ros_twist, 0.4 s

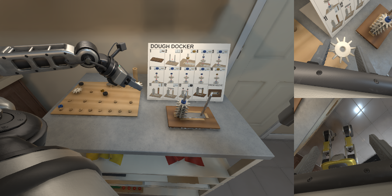R 319 -121 289, 0 0 -100, 0 -100 0, 110. L 413 320 155, 63 -31 -71, -44 -90 -1, 55. Base. Head 35 40. Camera 110 49 414, 63 44 -64, 57 -82 0

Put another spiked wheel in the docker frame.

right_twist: {linear: {x: 0.000, y: 0.000, z: 0.000}, angular: {x: 0.00, y: 0.00, z: 0.00}}
right_gripper: {position: 0.110}
left_twist: {linear: {x: 0.084, y: -0.218, z: 0.043}, angular: {x: 0.00, y: 0.00, z: 0.08}}
left_gripper: {position: 0.049}
cmd_vel: {linear: {x: 0.000, y: 0.000}, angular: {z: 0.000}}
head: {pan: 0.00, tilt: 0.00}
